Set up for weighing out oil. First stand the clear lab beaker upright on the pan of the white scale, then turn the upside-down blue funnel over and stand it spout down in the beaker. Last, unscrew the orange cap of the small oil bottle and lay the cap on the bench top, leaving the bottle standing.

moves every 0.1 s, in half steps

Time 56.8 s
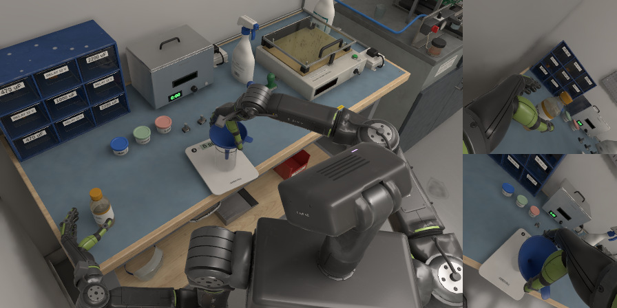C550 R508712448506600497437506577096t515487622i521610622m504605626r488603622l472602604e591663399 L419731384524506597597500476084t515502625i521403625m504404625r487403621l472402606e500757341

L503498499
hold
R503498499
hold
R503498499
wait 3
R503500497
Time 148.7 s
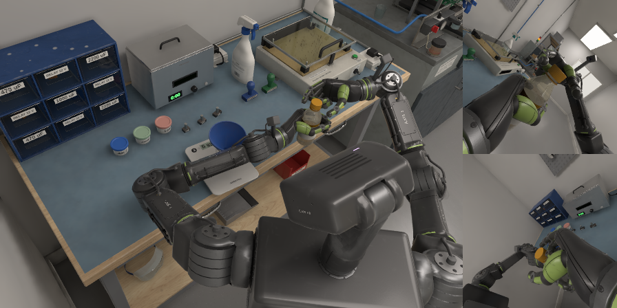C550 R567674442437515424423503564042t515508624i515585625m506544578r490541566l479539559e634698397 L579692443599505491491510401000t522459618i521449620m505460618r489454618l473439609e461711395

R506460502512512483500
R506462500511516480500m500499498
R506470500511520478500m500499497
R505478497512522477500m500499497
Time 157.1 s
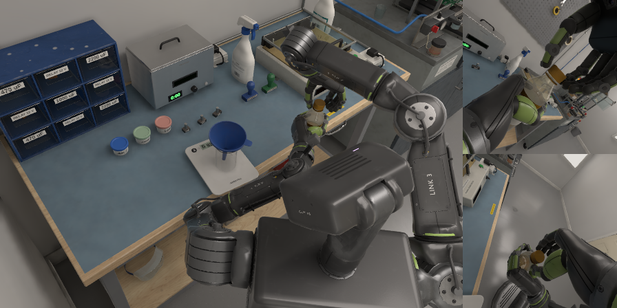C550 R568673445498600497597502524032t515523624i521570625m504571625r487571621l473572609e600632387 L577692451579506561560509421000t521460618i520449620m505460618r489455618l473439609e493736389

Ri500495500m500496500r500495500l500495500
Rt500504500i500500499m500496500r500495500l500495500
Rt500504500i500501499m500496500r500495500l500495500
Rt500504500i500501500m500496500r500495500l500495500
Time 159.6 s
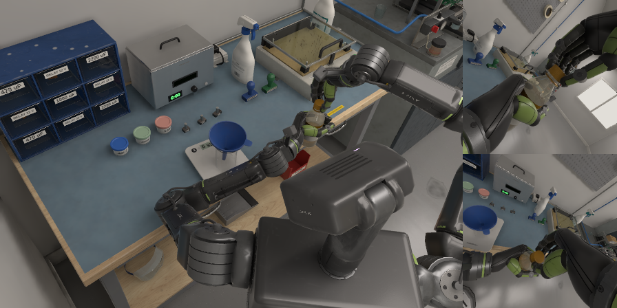C550 R569673444499600497464503593023t515529624i521567625m504565625r487561621l472564609e644643387 L580692446598505520520508402005t520468622i520445623m504449623r488449621l472436609e473726391

R503496499501422503500t500513496 L501500492500522500500m500499501l500501500e470472507
R503494499501438503500t500514496i500493498m501495498 L497498495500516500500i500506498l499500500e477476505
R501494498501464503500 L497498495500510500500
R499496496501486503500i499492498 Ll499500500
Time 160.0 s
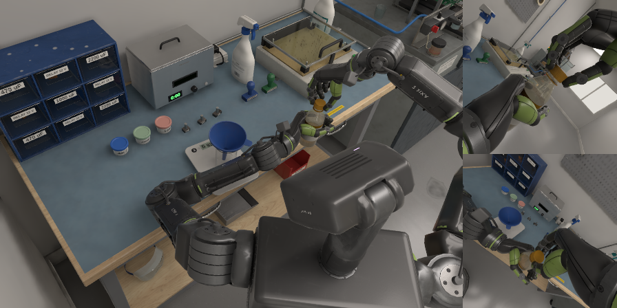C550 R569673444498600496427501568022t516529624i521568625m504566625r487561621l472564609e647651389 L581692444600506508508508401008t520469623i520444623m504448624r488449621l471436609e468721392

R501496496
hold
Rt500511497i500494498m500496498 Lt501488497i500508498m500501499r500501500l501501500
R501496498t500504499i500498499m500498499 Lt503471488i499517493m501506497r500503499l501502500
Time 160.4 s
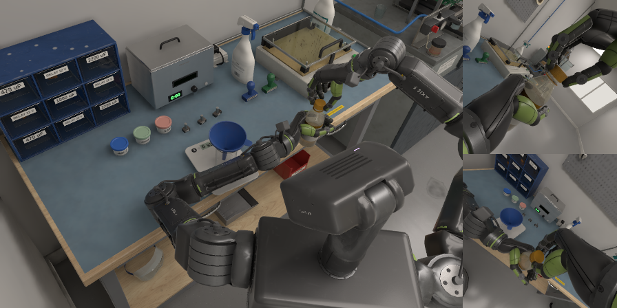C550 R569673444498600497426500567022t516529624i521568626m504566625r487561621l472564609e647651389 L580692444600506508507508401008t520469623i520444623m504448624r488449621l471436609e468721393

Rt500499500i500501500m500501500r500501500l500501500 Lt505456473i499526486m501511493r501505497l501503500
Rt500497500i500503500m500503500r500503500l500503500 Lt505458472i499528484m501511494r500503498
Rt500495500i500505500m500505500r500506500l500506500 Lt504466479m500507496l501504499
Rt500488500i500511500m500511500r500515500l500514500 L499496497501500498500t503469482m500502500r500501500l501505499
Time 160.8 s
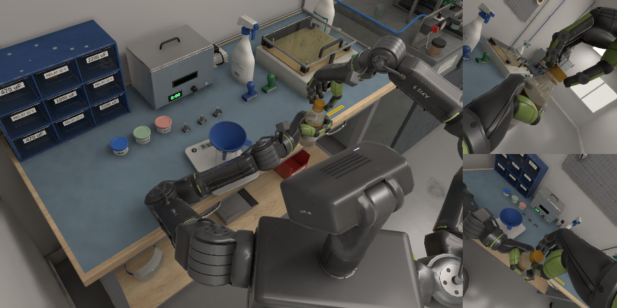C550 R569673444498600497426500567028t516527624i521571625m504569625r487564621l472566609e647651389 L580693444600506508507508401000t522457617i521448621m505460617r488453619l472438609e468721392

Ri500509500m500508500l500513500 Lt502468481i499524487m500499501
Rt499493500i500503500r500510500 Lt502466479l501502500
Lm500500499r500499501l500502500
hold
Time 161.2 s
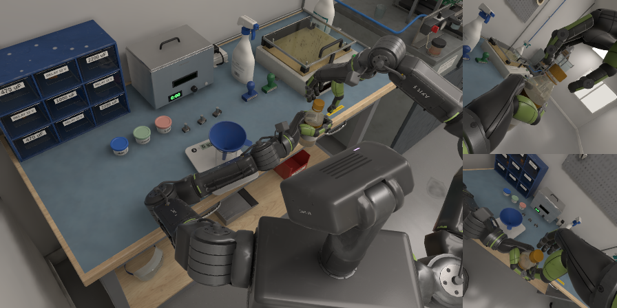C550 R569673444498600497426501567046t515517624i521578625m504577625r487577622l472579609e647651389 L580692444600505508507508401000t522458618i520448621m505459618r488454619l472440609e468722392

hold
Lr500498501l501502500
R499498496501502498500
R499498497499520497500 L501498498500494500500
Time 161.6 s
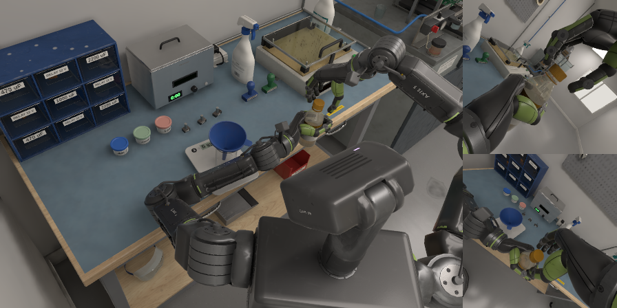C550 R569673444498600497426501568045t515516624i521577625m504577625r487577622l472579609e647651389 L580692444600505508507508401000t522458618i520448621m505460617r488452620l472440609e468722392

R499498497498544499500 L500498500502488501500
R499498496499566497500 L501498503501482503500
R499498496497582497500 L501498504501478503500t502467480m500500501r500501499l501503500
R497498497497590497500 L499498504502476501500e535526497
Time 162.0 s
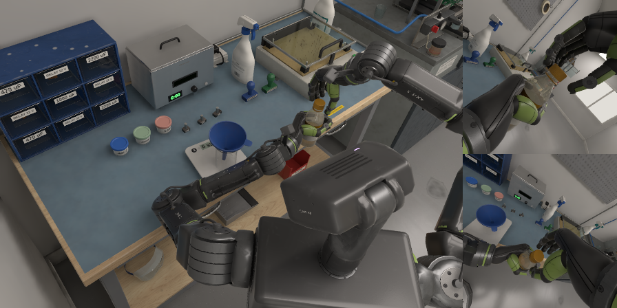C550 R569673444498600496464503593045t515517624i521577625m504577625r487577622l472579609e644643387 L580692446598505520520508402000t522458618i520448621m505460617r488451620l472440609e473727391

R496498499499592497500 L497498503502476501500
R496498499499592497500 L496498505500474500500t501466479r500502499l501504499
R498498499497592497500 L498496506500474500500
R498500499497592497500 L498496506501476503500
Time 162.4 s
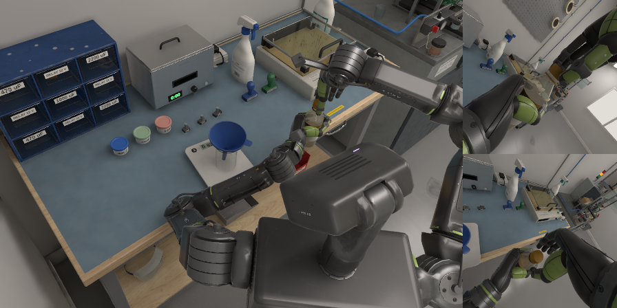C550 R569673444497600496531505595045t515517624i521577625m504577625r487577622l472579609e631634387 L579692448592505538538508408000t522459618i520448621m505460618r488453619l472441609e481732390

R498498499497592495500 L498498506501476503500m500500499r500499500
R499500497497592495500e402482504 L497498503501476503500e537512497
R499500497497590497500t500503500i500497500m500497500r500497500l500497500 L497498503502476501500
R501498498497578497500t501510499i500495500m500498500 L497498503502478501500r500502499l502502500
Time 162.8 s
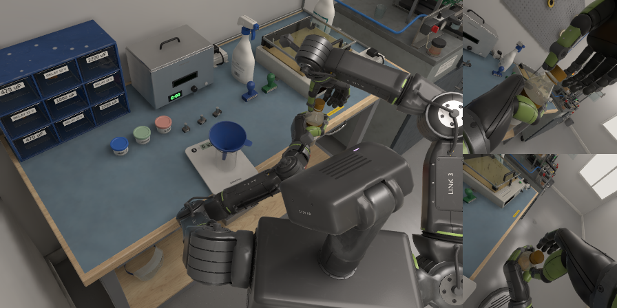C550 R568673444497600496584505554045t515517624i521577625m504576625r487577622l472579609e611631388 L577692451584506554554510416000t522459618i520448621m505460617r488453619l472442609e489735389

R501500498497560497500t500503500i500497500m500498500e431512505 L499498502499484502500
R503498499499536497500t501513498i500493499m500497500 L502496501499490502500
Rt500497500i500501500m500499500 Lt501467480m500500501r500500501
R501498496
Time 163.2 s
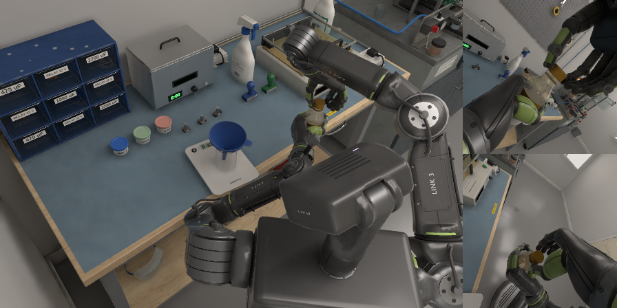C550 R568673444498600496596503527030t516527624i521570625m504573625r487575622l472576609e602632388 L576692452579506561561510421000t522459618i520449621m505460617r488454618l472441609e494736388

Lr500498501
Rt500498500i499500500r500498500l500498500 L501498496r499496502
R501500498t500505500i500497500m500499500
Rt500502500i500496500m500497500r500497500l500496500 Lm500500499r500499500
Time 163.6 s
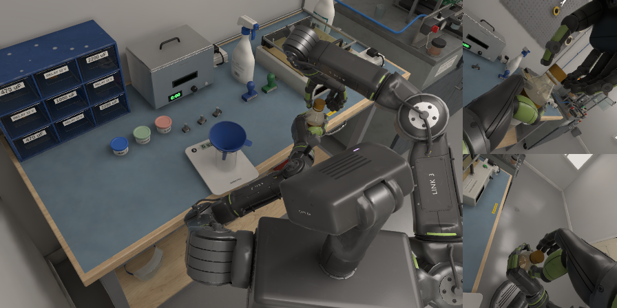C550 R568673444498600496596503527037t515521624i521573625m504573625r487573622l472575609e601632388 L577692451579506561560509421000t522459618i520449621m505459618r488451621l472441609e494736388

Rt500503500i500495500m500495500r500495500l501494500 Lr500499500
Rt500503500i500495500r500495500
Ri500495500m500495500r500495500l500495500 Lr501503499l501503499
Ri500499500m500495500r500495500l500495500
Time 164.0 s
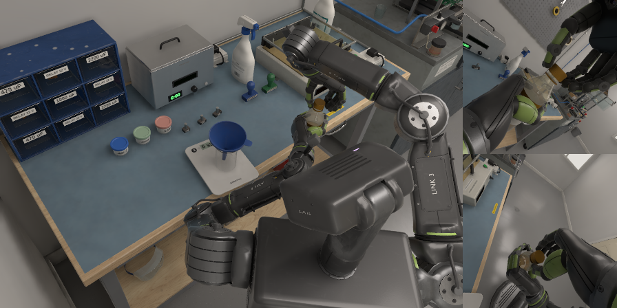C550 R568673445498600496596503527029t515525624i521568626m504569625r487568622l473570609e602632388 L577692451579506561560509421000t522459618i520449621m505460617r488450620l472441609e493736388

Rt499503500m500495500r500495500l500495500
Rm500495500r500495500l500495500 Lt500467480r500499500l501501500
Rt500504500m500501500r500495500l500495500
Ri500496499m500499499r500497500l500498500
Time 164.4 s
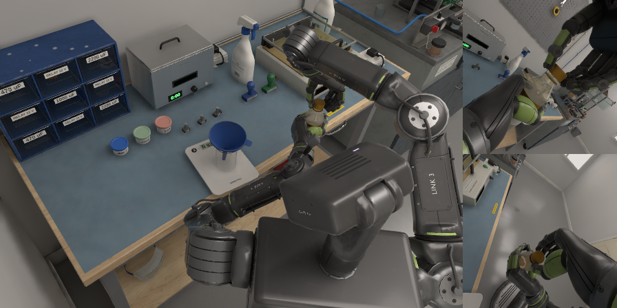C550 R568673445498600496596503527025t515527624i521568626m504565626r487562622l472563609e602632388 L577692451579506561560509421000t521459618i520449621m505460617r489453619l472441609e493736388

Rt501508498i500493498m500497498r500499500 Lr500502499
Rt501510497i500492498m500495498
Rt501507498i500494499m500496499
Rt501508498i500493499m500495499r500499500l500499500
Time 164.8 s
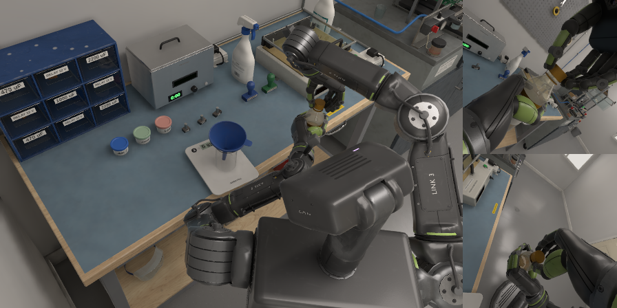C550 R568673444498600496596503527023t515528624i521567625m504565625r487561622l472562609e602632388 L577692451579506561560509421000t521459618i520449621m505460617r489454619l472441609e493736388

Lr500499501
hold
R501498498501498503500
R501498496501480503500 L503498497500506500500r499498501
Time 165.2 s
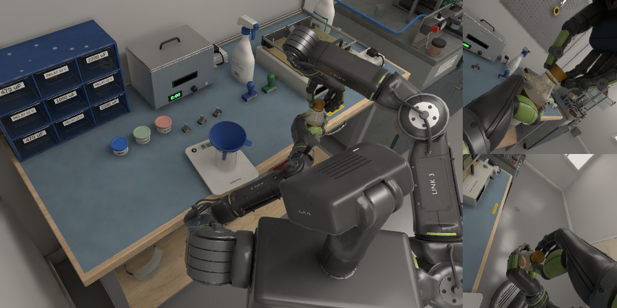C550 R568673445497600496596504528023t516528624i521567626m504565625r487560622l472561609e602632388 L576692451579506561560509421000t521459618i520449621m505460617r489453620l472441609e493736388

R501498496501458503500e546496500 L504498495500512500500e479492506
R501496496503434503500 L505496491500516500500
R501496496503418503500 L507498492500520500500r500498501
R502496494503412505500e587492486 L508498490500522500500
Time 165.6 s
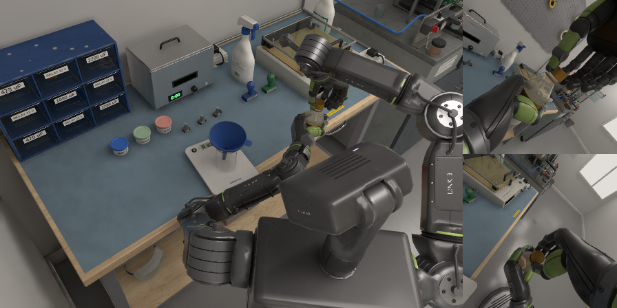C550 R568673445497600496580505560022t516528624i521566626m504564625r487560622l472561609e615630387 L577692450585505553553509415000t521459617i520449621m505460617r488452620l472441609e488735389

R501496496503410505500 L505498491499522502500
R501496496503410505500 L505498491497522501500
R501496496503410505500t499509498m501497499e583542504 L504498493498522499500t500467481i499524487r500501499
R501496496503410505500 L504498493500522500500
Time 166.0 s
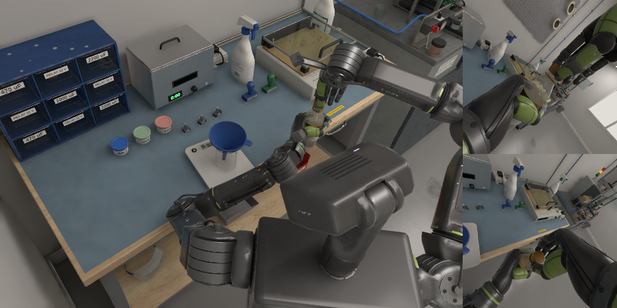C550 R569673444497600495516505599023t516528624i521566626m504564625r487560622l472561609e634634386 L579692448593505536536508407000t521459618i520449621m505460617r488450621l472441609e481732389

R501496496503410505500 L502498492500522500500e463476509
R501496496503410505500t501511497i499493498m500496498 L501498490498522499500r500502499e463474509
R501496496503412505500t502513497m500495498 L501496492498520499500e467472510
R503498499503424503500i499492498 L501496492500518500500e472474510
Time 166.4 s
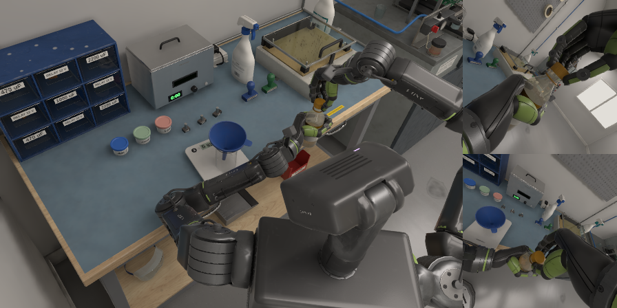C550 R569673444497600495451503587022t515528624i521566625m504565625r487560622l472561609e645645387 L580692446598504521520508402000t521459618i520449621m505460617r488452619l472440609e474727391

R503498499503440503500 L500498494500516500500
R501498498501466503500 Lr500499501
R501498496500488500500
Rt501511497i500493498m500496499
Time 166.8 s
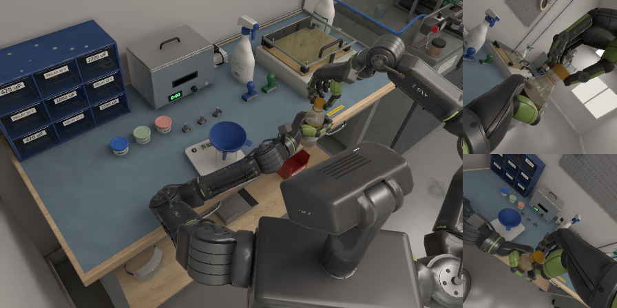C550 R569673444497600495428502570022t515528624i521566626m504565625r487560622l472561609e646650389 L580692445599504513513508401000t521459618i520449621m505460617r488452620l472440609e471725392

Rt500508498i500494499 Lr500498501
Rt500510497i500494498
Rt501511497i499493498
R499496497t501512497
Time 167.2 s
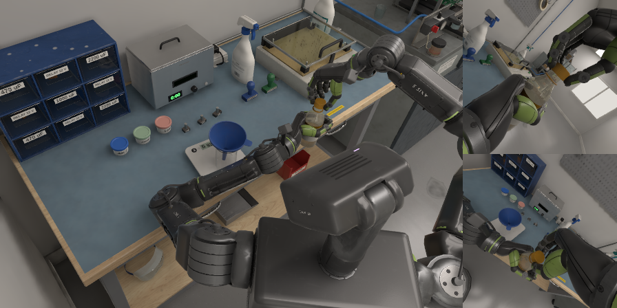C550 R569673444497600495428502570022t515528624i521566626m504565625r487560622l472561609e646650389 L580692445599504513513508401000t521459618i520449621m505460617r488450621l472440609e470725392

R499492497
R501490498 Lr500501499
R501490498
R501488498
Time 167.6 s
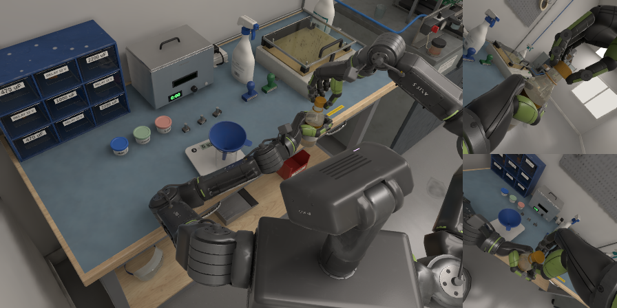C550 R569671444497600495428502570022t515528624i521566625m504565625r487560622l472561609e646650389 L580692445599504514513508401000t521459618i520449621m505460617r488451620l472440609e471725392

R501488498 Lr500502499l500503499
R501488498
R501490496
R501490496
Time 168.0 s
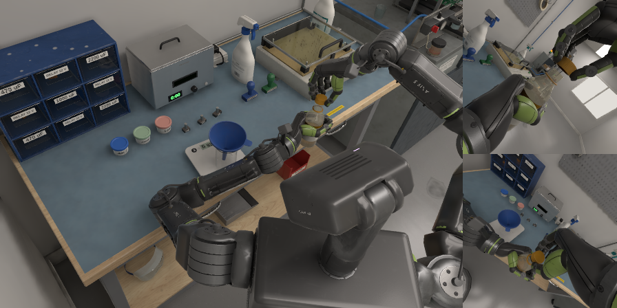C550 R569669444497600495429502570022t515528624i521566625m504565625r487560622l472561609e645649389 L580692445599504514513508401000t521459618i520449621m505460617r488453619l472441609e471725392

R501492498 Li499524486r500499501l501501500
hold
hold
R501494498503502499500 Lr500498501
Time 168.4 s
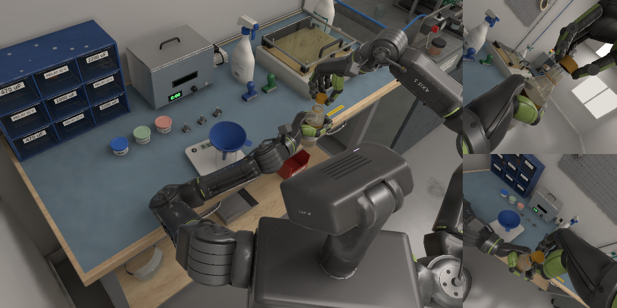C550 R569669444497600495429502570022t515528624i521566625m504565625r487560622l472561609e645648389 L580692445599504514513508401000t521459618i520449620m505460617r488452620l472441609e470725392

R504490499503508499500
R511486506505516497500
R520484515506522496500
R531486527505528497500
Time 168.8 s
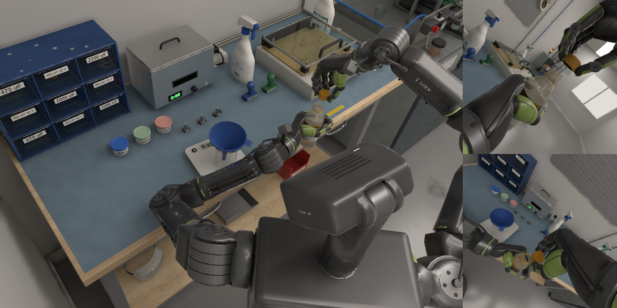C550 R571666447499600498436501577022t515528624i521566625m504565625r487560622l472561609e645646387 L580692445599504514513508401000t521459618i520449620m505460617r488450621l472440609e470725392

R542490539505534497500 L499496497
R551500550503536499500 L489488501
R553508555503534499500 L478476503502496501500
R545518555500530500500 L462462507503494499500
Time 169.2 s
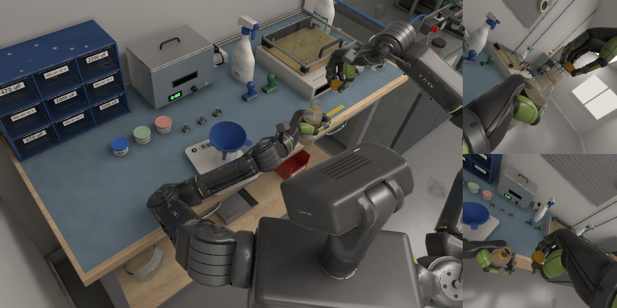C550 R582666457500600500458500591022t515528624i521566625m504565625r487560622l472561609e645645387 L578690446599504515514508401000t521459618i520449620m505460617r488450621l472440609e469723392

R533526549500526500500m501495498 L446450510503492499500
R516538541501520498500 L432440514504488499500e454458500
R503548537503514499500 L424436515504486499500
R495554534502510501500 L415448514502486501500
